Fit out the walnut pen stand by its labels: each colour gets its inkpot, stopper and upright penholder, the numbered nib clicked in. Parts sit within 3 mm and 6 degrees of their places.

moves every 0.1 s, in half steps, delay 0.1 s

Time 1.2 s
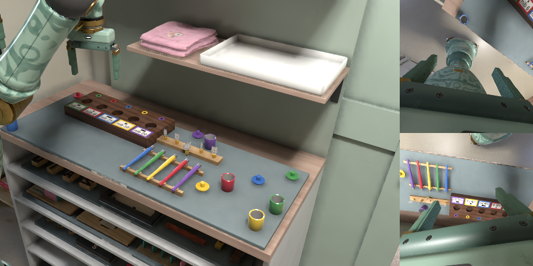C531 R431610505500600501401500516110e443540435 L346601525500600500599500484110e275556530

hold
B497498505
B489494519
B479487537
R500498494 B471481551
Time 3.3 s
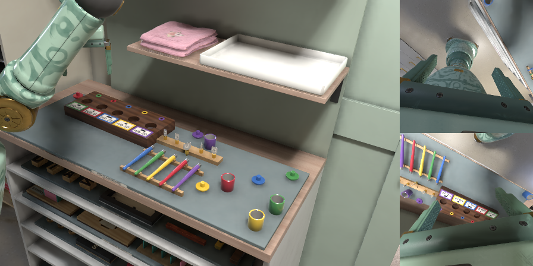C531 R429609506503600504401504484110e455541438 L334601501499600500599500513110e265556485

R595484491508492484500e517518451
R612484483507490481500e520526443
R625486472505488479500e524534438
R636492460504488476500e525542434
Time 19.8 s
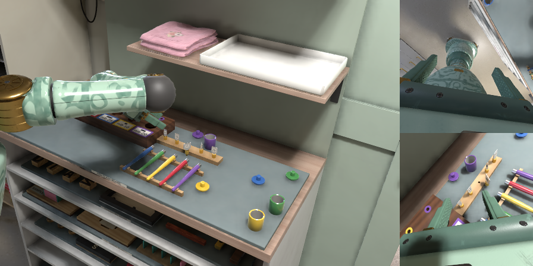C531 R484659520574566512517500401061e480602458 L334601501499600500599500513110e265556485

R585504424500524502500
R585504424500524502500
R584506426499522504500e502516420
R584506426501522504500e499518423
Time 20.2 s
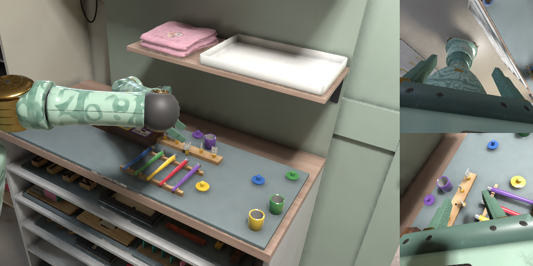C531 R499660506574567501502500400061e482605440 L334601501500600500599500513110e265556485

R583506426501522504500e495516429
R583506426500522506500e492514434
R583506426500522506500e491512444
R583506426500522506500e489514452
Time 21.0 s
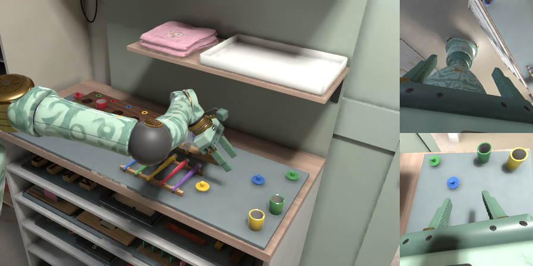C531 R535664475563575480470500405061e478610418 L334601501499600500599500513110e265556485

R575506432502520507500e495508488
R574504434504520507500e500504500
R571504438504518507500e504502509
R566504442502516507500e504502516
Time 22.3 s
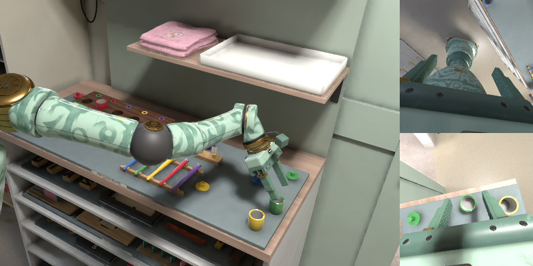C531 R561666451549582470448500414061e479612422 L334601501499600500599501513110e265556485

R501526502
R501534502
R502536500
R500530500
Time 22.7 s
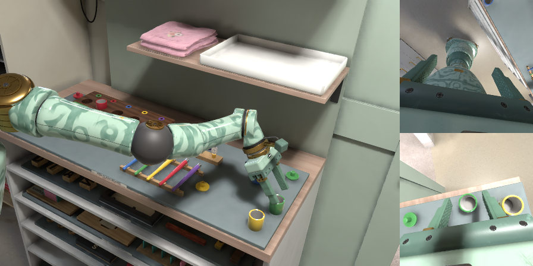C531 R561672452549582470448500414061e480612425 L334601501499600500599501513110e265556485

R500522500
R500512500
hold
hold
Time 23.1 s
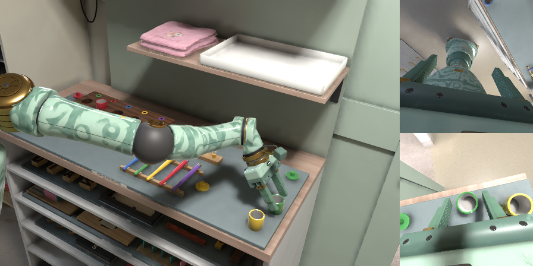C531 R562676452549582470448500414061e480613426 L334601501499600500599501513110e265556485

hold
hold
hold
R498500500
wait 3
R498500500500500500460
R498500500500500500460
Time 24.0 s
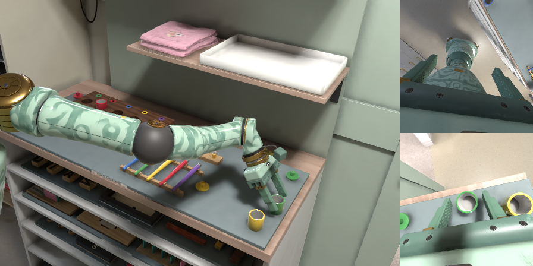C531 R561676452549582470448500414059e480613425 L334601501499600500599501513110e265556485

R500498498500500500460
R500498498500500500490
R500498500500500500490
R498500500500500500490
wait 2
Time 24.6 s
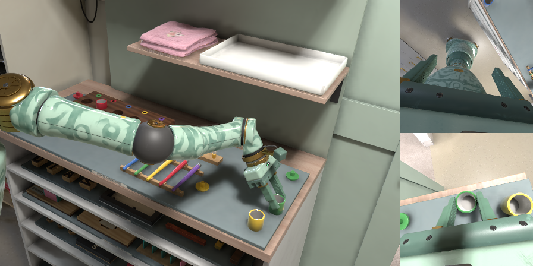C531 R561676452549582470448500414039e480613425 L334601501499600500599501513110e265556485

R500498500
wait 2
R488484507500498500500
R475470516500496500500e494500476
R458468527500492500500
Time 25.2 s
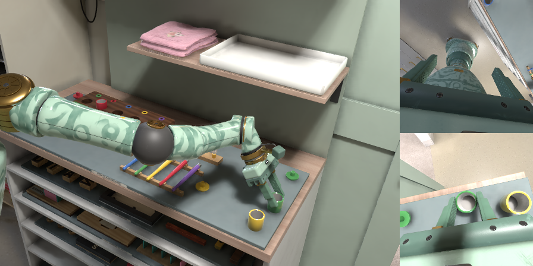C531 R559673453549582471450500414039e479613423 L334601501499600500599501513110e265556485

R446472536500490500500
R436476542500488500500
R429480544500488500500
R426480549500488500500e494498482
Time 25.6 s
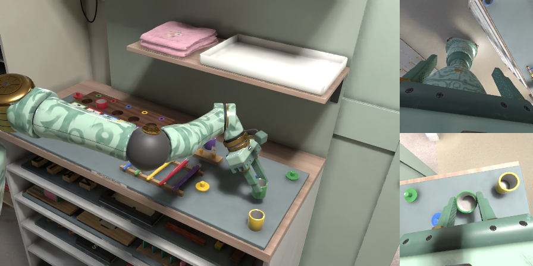C531 R546668462552582475457500410039e478611417 L334601501499600500599501513110e265556485

R423480553500486500500e498498491
R420480554500486500500e500494498
R416480555500486500500e505488505
R413478559500484500500e507488512
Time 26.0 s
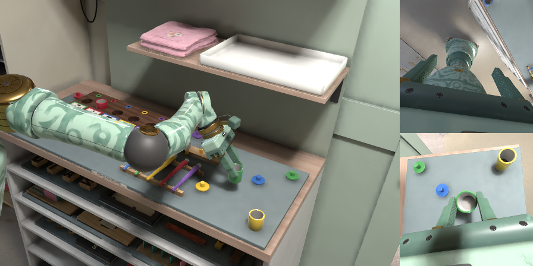C531 R529664473555581481467500406039e478610416 L334601501499600500599501513110e265556485

R411478560500484502500e511488523
R409478560500484502500e513486532
R408480561500484500500e511482540 Le500498498
R408482561500482500500e511482546
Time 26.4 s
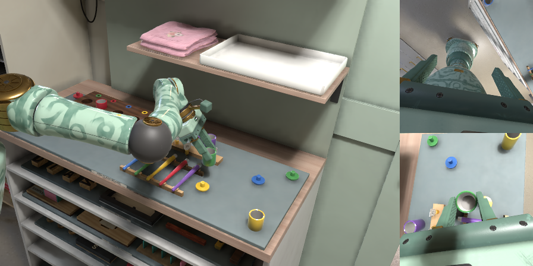C531 R508658488558581488480500402039e480607422 L334601501499600500599501513110e265556485

R408482563500482500500e510486558
R409480566500482500500
R409482566500480500500
R409482568500480502500
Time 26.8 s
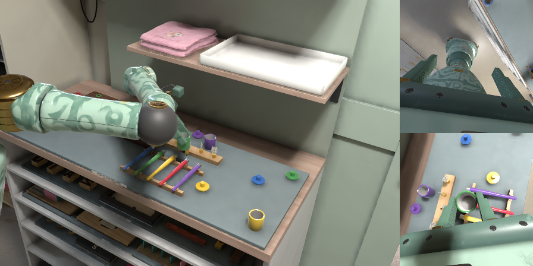C531 R489654502559581497494500400039e482604435 L334601501499600500599501513110e265556484

R411484568500478502500
R413484569500478500500
R412486571500476500500
R414488573500476500500
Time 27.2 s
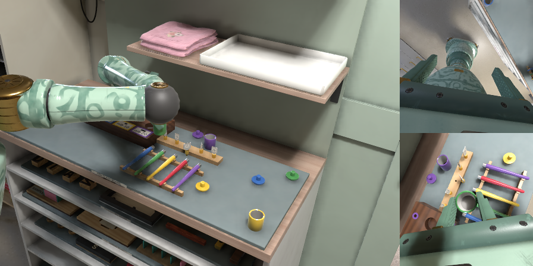C531 R473652515559581505508500400039e480601453 L334601501499600500599501513110e265556484

R416488574500474500500
R417490576500472500500
R418492578500470502500e467488582
R420494579501470502500
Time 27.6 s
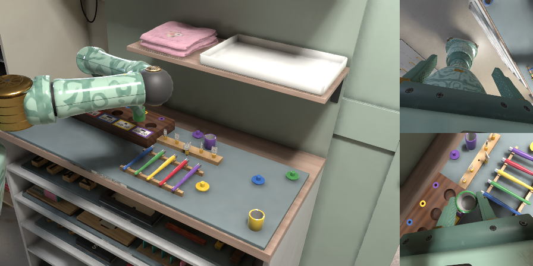C531 R453650534556581517530499405039e474599472 L334601501499600500599501513110e265555484

R420494579501470502500
R420498579500468500500
R422500579500468500500
R424500580501468502500
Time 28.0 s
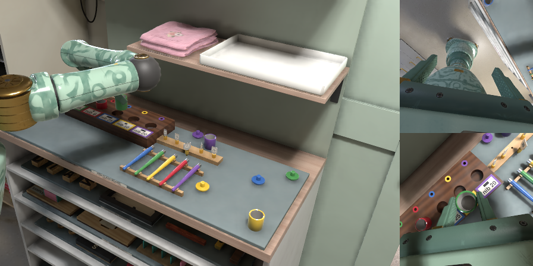C531 R436650551551581529551499414039e465599488 L334601501499600500599501513110e265555484

R425500578501468502500
R425502576502470500500
R428506575500470500500
R430510573500470500500e448508545
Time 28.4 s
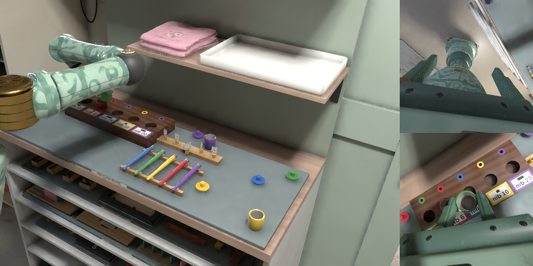C531 R422651565544582538566499425039e454601499 L334601501499600500599501513110e265555484

R431510571502472500500
R433514570502472500500
R436522566501474502500
R446532559500476502500
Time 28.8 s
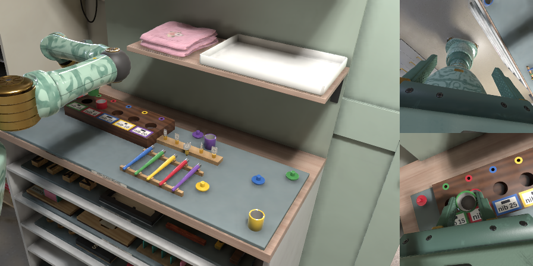C531 R408654580535582545580499440039e442604507 L334601501499600500599501513110e265556484

R455538548502480500500
R472536530502486500500
R488530514
R501516504
